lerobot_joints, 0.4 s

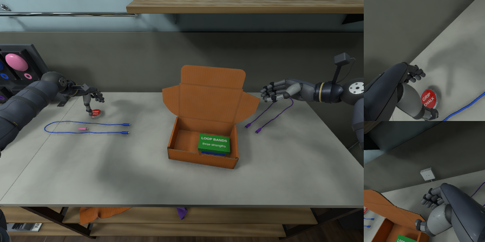R joints 49 40 -24 81 90 -66 36, 643 -200 223, -11 87 -49, 99 6 -12, 36, tips 15 21 124, 21 73 125, 4 73 126, -13 73 122, -28 75 109. L joints 59 59 -54 59 77 -53 -7, 645 529 63, 0 -1 -100, -100 1 0, 80, tips 15 1 124, 21 -94 126, 4 -94 125, -12 -95 122, -28 -96 107. Torso joints 630. Base. Head 10 45. Camera 130 15 563, 69 12 -71, 18 -98 0
{"right_j1.pos": 49.4, "right_j2.pos": 40.2, "right_j3.pos": -24.4, "right_j4.pos": 80.5, "right_j5.pos": 90.5, "right_j6.pos": -66.4, "right_j7.pos": 36.1, "right_grip.pos": 38, "right_thumb_x.pos": 14.7, "right_thumb_y.pos": 21.4, "right_thumb_z.pos": 124.3, "right_index_x.pos": 21.2, "right_index_y.pos": 72.5, "right_index_z.pos": 125.2, "right_middle_x.pos": 3.8, "right_middle_y.pos": 72.6, "right_middle_z.pos": 125.6, "right_ring_x.pos": -12.5, "right_ring_y.pos": 73.2, "right_ring_z.pos": 121.7, "right_little_x.pos": -27.7, "right_little_y.pos": 75.3, "right_little_z.pos": 109.4, "left_j1.pos": 59.0, "left_j2.pos": 59.1, "left_j3.pos": -53.6, "left_j4.pos": 58.9, "left_j5.pos": 77.2, "left_j6.pos": -52.6, "left_j7.pos": -7.0, "left_grip.pos": 84, "left_thumb_x.pos": 15.3, "left_thumb_y.pos": 0.9, "left_thumb_z.pos": 124.2, "left_index_x.pos": 20.8, "left_index_y.pos": -94.2, "left_index_z.pos": 125.7, "left_middle_x.pos": 4.0, "left_middle_y.pos": -94.3, "left_middle_z.pos": 125.4, "left_ring_x.pos": -12.4, "left_ring_y.pos": -95.1, "left_ring_z.pos": 121.6, "left_little_x.pos": -27.5, "left_little_y.pos": -95.6, "left_little_z.pos": 106.8, "t1.pos": 629.8, "forward.pos": 0.0, "left.pos": 0.0, "turn_left.pos": 0.0, "pan.pos": 10.2, "tilt.pos": 45.2}

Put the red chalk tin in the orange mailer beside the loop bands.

{"right_j1.pos": 49.4, "right_j2.pos": 40.2, "right_j3.pos": -24.4, "right_j4.pos": 80.5, "right_j5.pos": 90.4, "right_j6.pos": -66.4, "right_j7.pos": 36.1, "right_grip.pos": 38, "right_thumb_x.pos": 14.8, "right_thumb_y.pos": 21.3, "right_thumb_z.pos": 124.3, "right_index_x.pos": 21.1, "right_index_y.pos": 71.7, "right_index_z.pos": 125.2, "right_middle_x.pos": 3.8, "right_middle_y.pos": 71.9, "right_middle_z.pos": 125.5, "right_ring_x.pos": -12.5, "right_ring_y.pos": 72.7, "right_ring_z.pos": 121.6, "right_little_x.pos": -27.8, "right_little_y.pos": 74.9, "right_little_z.pos": 109.4, "left_j1.pos": 59.7, "left_j2.pos": 59.4, "left_j3.pos": -52.7, "left_j4.pos": 55.8, "left_j5.pos": 78.3, "left_j6.pos": -53.8, "left_j7.pos": -10.6, "left_grip.pos": 83, "left_thumb_x.pos": 15.4, "left_thumb_y.pos": 1.0, "left_thumb_z.pos": 124.9, "left_index_x.pos": 20.7, "left_index_y.pos": -94.4, "left_index_z.pos": 125.6, "left_middle_x.pos": 4.0, "left_middle_y.pos": -94.3, "left_middle_z.pos": 125.4, "left_ring_x.pos": -12.4, "left_ring_y.pos": -94.9, "left_ring_z.pos": 121.6, "left_little_x.pos": -27.6, "left_little_y.pos": -95.5, "left_little_z.pos": 106.9, "t1.pos": 629.8, "forward.pos": -0.1, "left.pos": 0.0, "turn_left.pos": 0.0, "pan.pos": 10.2, "tilt.pos": 45.2}
